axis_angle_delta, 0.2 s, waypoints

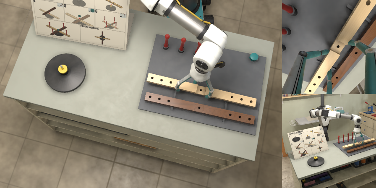R 698 -65 54, 0 0 -100, 96 -29 0, 85, tips 0 -6 199, 59 37 202, -61 37 200. Base. Camera 1151 -297 1422, -29 0 -96, 4 100 -1

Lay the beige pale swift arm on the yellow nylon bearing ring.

position: -2.1 -8.9 3.3; rotation: 0.02 0.00 -1.00 7.0; gripper: 7.1; thumb: 0.0 2.1 -0.9; index: -0.3 -1.7 0.1; middle: 0.4 -1.8 0.1
base: 0.0 0.0 0.0
